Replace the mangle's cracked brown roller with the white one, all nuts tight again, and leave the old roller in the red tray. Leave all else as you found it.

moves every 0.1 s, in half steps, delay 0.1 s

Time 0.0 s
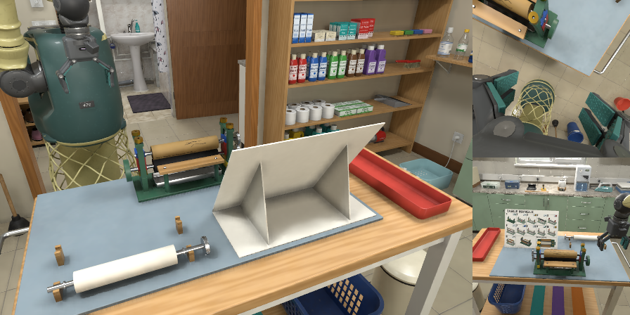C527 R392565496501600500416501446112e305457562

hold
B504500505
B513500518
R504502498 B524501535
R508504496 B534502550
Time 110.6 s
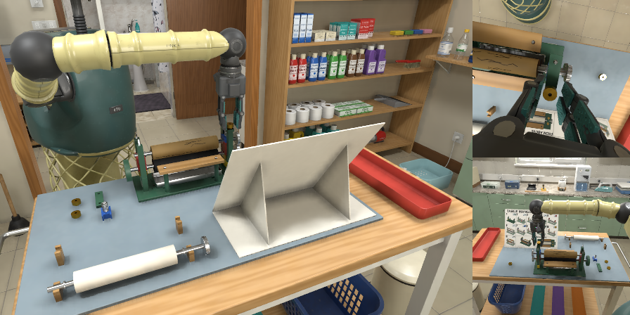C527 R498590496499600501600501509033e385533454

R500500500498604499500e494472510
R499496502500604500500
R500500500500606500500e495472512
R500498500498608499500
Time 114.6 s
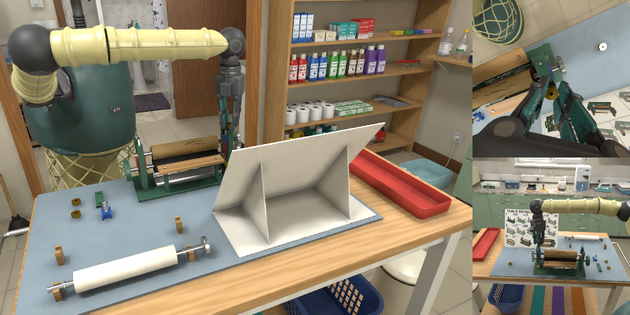C527 R497590496499600500600501493020e385533454

R502500504502394501500
R502500504503392500500e505528491
R502500504503394500500e506532490
R502500504503404500513
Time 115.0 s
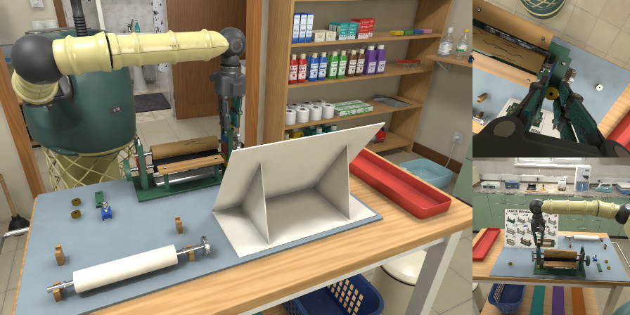C527 R497590496499600500576501565020e386539452

R502500504501440498500
R502500504500474500500
hold
hold
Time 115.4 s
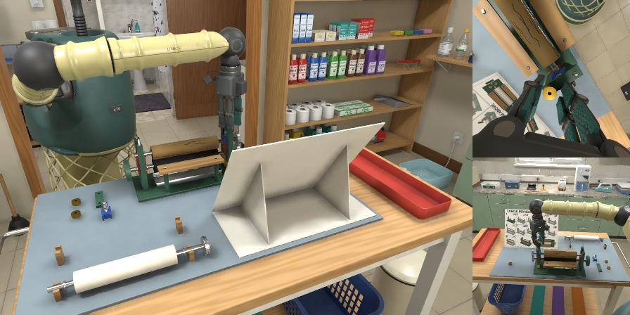C527 R497590496499600499547501588033e387540452

hold
hold
hold
hold
R500500500500544500500e500500500
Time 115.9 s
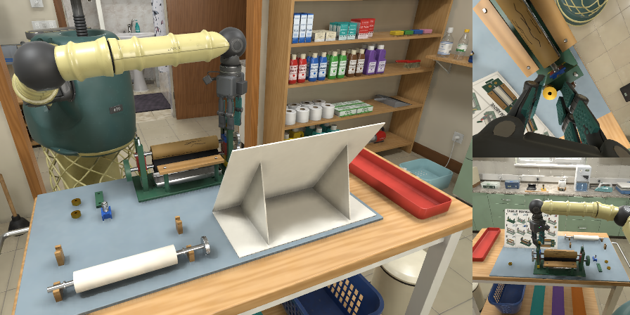C527 R497590496499600499547501588033e387540452

R500500500500586500500
R502500501498602499500e495478506
R502498501498606499500
R499498502500606500500e494476508
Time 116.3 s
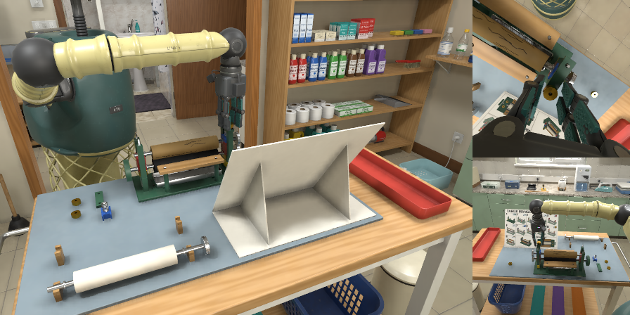C527 R497590496499600500583501555033e386538453

R500498500500604500500
R500500500498604499500e494474508
R500498500498606499500
R499498502500604500500e494474510
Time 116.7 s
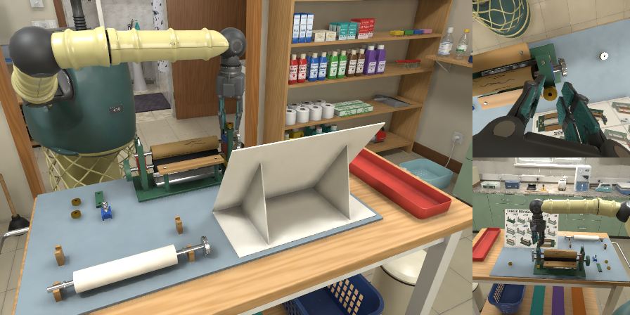C527 R497590496499600501595501470033e385530455

R500498500500606500500
R500500500498608499500e494470513
R500498500498608499500
R499500502500610500500e496466517
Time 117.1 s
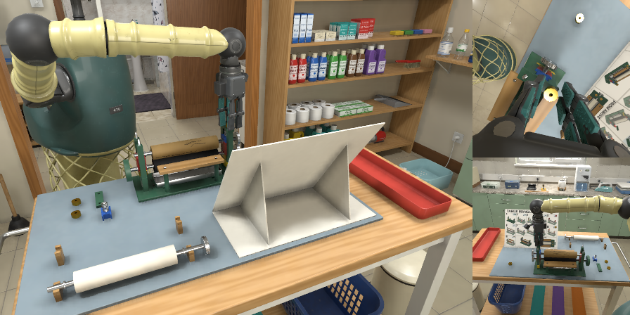C527 R497590496500600501546501411033e383523458

R500498500500610500500e497466519
R500500500498608499500
R500500500498608499500e498462524
R499498502500608500500
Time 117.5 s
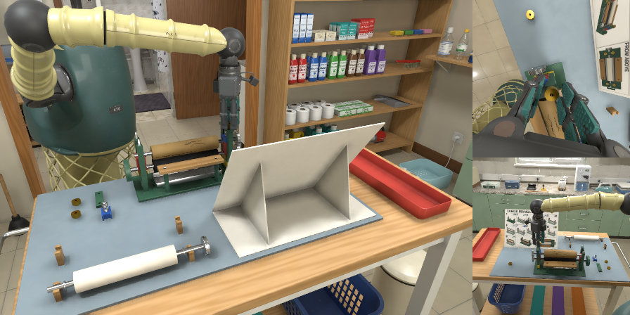C527 R498590496501600501476501403033e383517462

R500498500500610500500e500462528
R500498500500610500500
R499498502500610500500e502458535
R499498502498610499500e502460538
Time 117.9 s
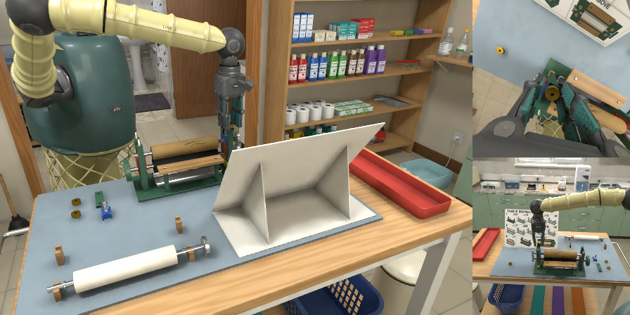C527 R497590496501600500413501451033e383509468

R500500500498614499500
R500498500498614499500e506456549
R500498503500614500485
R500500500500588500500e508468540
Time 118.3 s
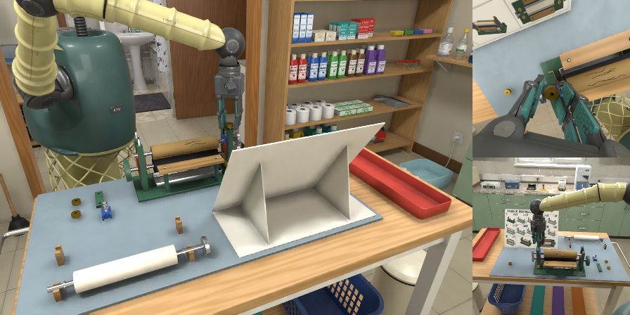C527 R497590496501600499409501541033e384497480

R498498499500544500500
R500498500500484500500
R500498500500428500500e496528465
R502498501500396500497e493544447
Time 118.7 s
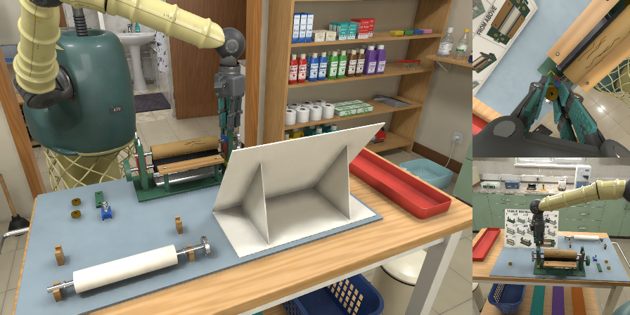C527 R497590496500600499421500561020e384496482

R502498501502384501500
R502498501502384501500e496546452
R502498501501386498500
R502498501503388500500e496546458
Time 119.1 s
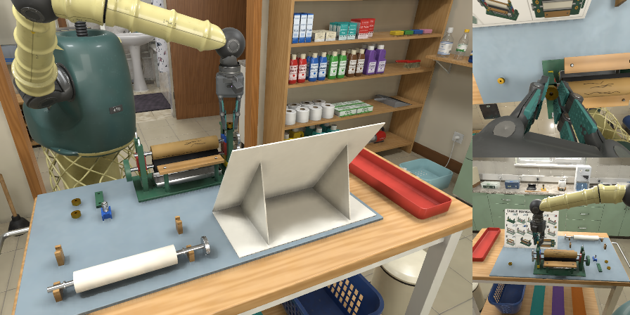C527 R497590496500600499403500475020e382507470

R503498503502390501500e499548460
R503500503502392501500
R502500504503390500500e500542469
R502500504503390500500e500546469
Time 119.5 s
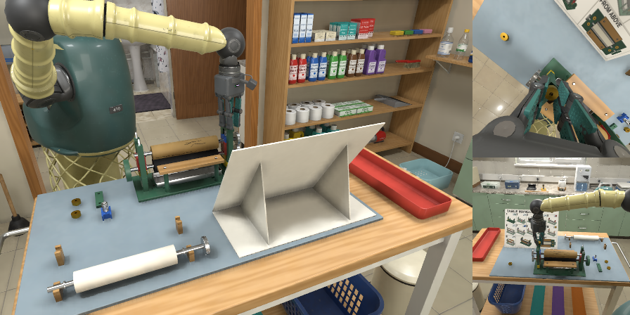C527 R497590496500600500452500412020e383516463

R502500504503390500500
R502500504501390498500e504540477
R502500504501390498500
R502498504503388500500e505540481
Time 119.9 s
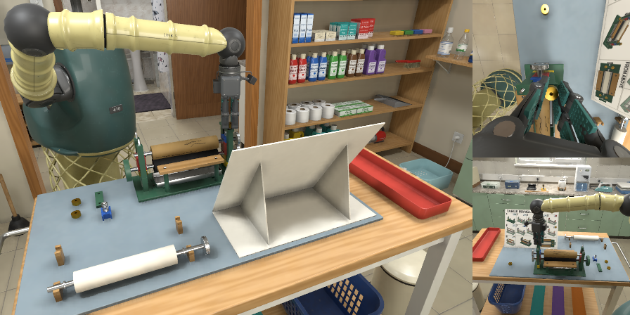C527 R497590496500600500521500402020e383522459

R502498504502390501500
R502498504502394501500e507536485
R502498504503394500500
R502498504503394500500e506534487
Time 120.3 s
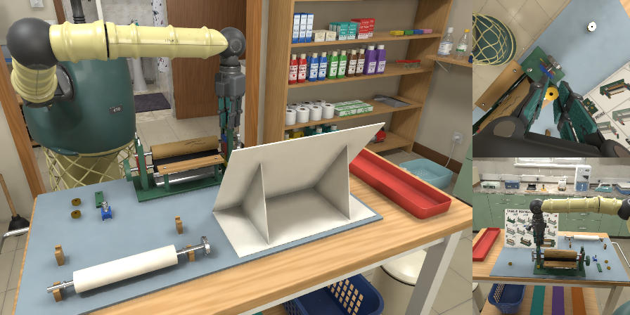C527 R497590496499600500590501456020e385531455

R502500504503394500500
R502498504503394500500e506530490
R502498504502394501500e508530491
R502498504500394500500
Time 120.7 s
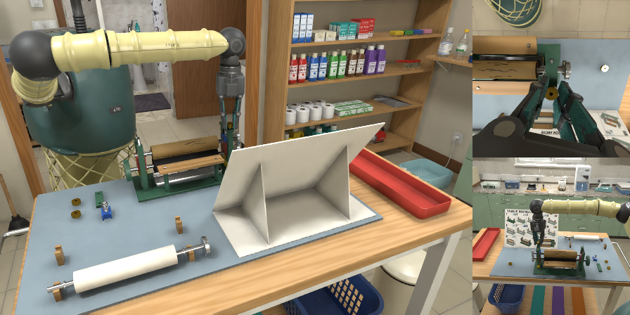C527 R497590496499600500597501522020e385535453

R502498504501394498500e506526492
R502498504502406501500
R502498504502444501500
R502496504500478500500
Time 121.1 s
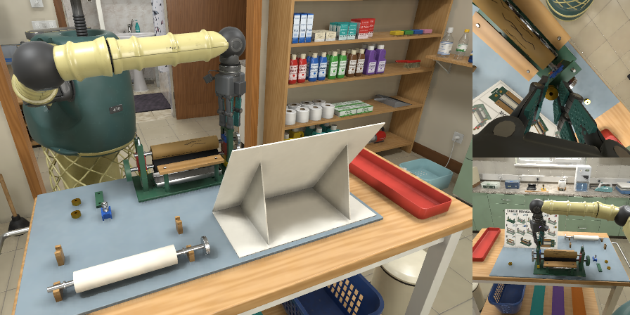C527 R497590496499600499551501586020e387540452

R502494504501494498500
hold
hold
R505476504500514500490e503494505
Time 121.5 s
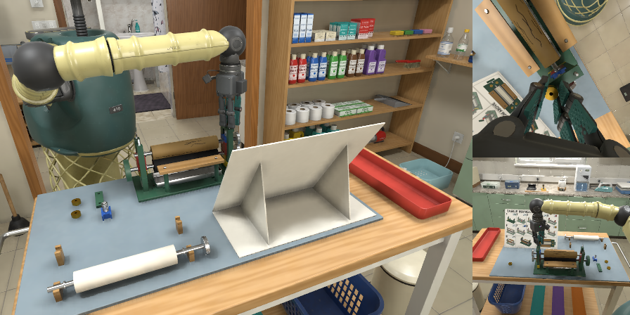C527 R497589496499600500547501588020e386540452

R515458504500532500490e511482515
R546462510500566500490e537474537
R579482514500598500500e565476557
R602494515498614499500e579482571
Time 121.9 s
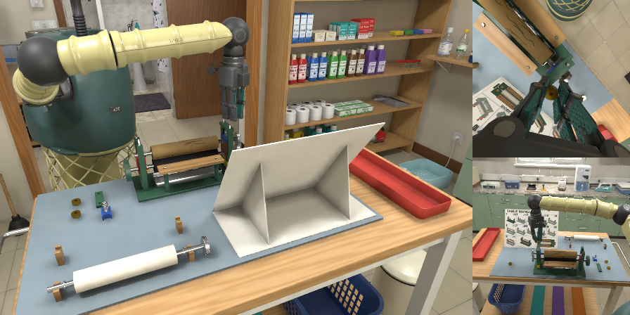C527 R501583497499600500568501574020e390537456

R608498518497618497500e585486579
R605500518497620497500e584492584
R599506516497618497500e583500585
R592518515497618497500e572510582
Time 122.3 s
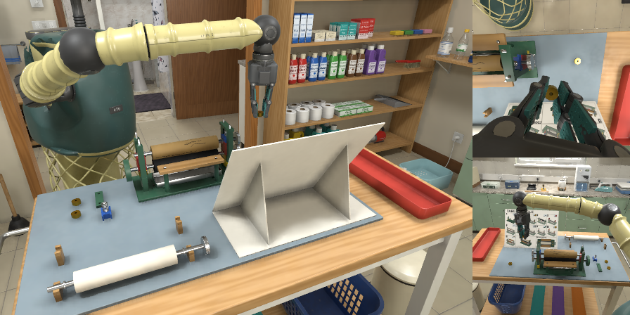C527 R526582501498600501599502486019e412535478

R581528513497616497500e565516575
R568540510497616497500e555524562
R555548507497614497500e544526550
R542560506497612497500e533526535
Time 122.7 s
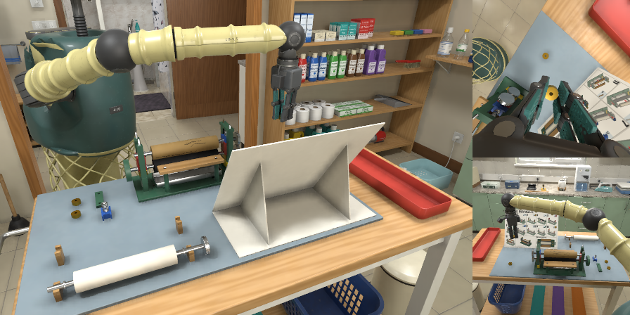C527 R541588504499600501563502422019e422538489

R529570506498608499500e523526522
R517582504498604499500e513510519
R507588501498602499500e508490522
R501588498498602499500
